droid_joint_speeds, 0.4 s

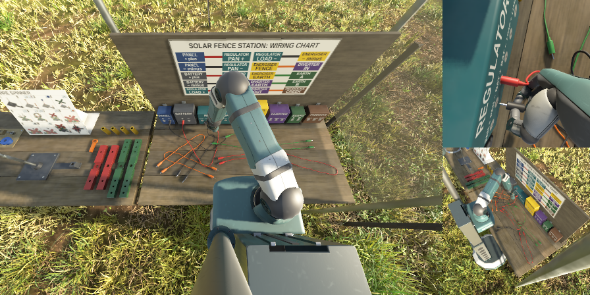R joints -27 59 101 -4 146, 580 271 66, 54 65 -54, -14 -57 -81, 1, tips 15 34 107, 19 56 108, 7 45 62. Torso joints 789. Base. Head 0 64. Camera 3 173 899, 44 0 -90, 0 -100 0

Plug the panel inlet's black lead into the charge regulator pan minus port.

[0.00, 0.00, -0.01, 0.03, 0.00, 1.00, -0.003, -0.025, 0.023, -0.007, 0.024, 0.024, 0.000, 0.000, -0.003, 0.000, 0.000, 0.000, 0.000, 0.00, 0.00]
